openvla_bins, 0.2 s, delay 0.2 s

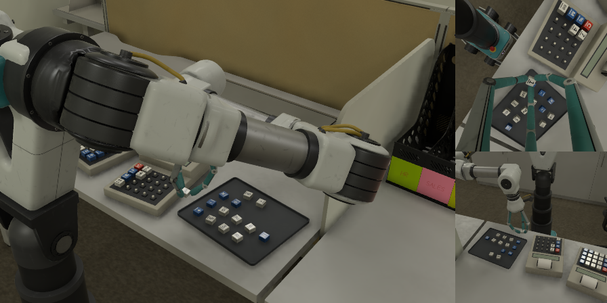R -99 89 1211, -16 78 60, 52 -45 73, 19, tips 0 -15 199, 14 7 199, -15 8 199. Camera 821, 1 -84 -55

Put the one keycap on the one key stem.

98 120 148 132 122 133 6 128 128 128 128 128 128 128 128 128
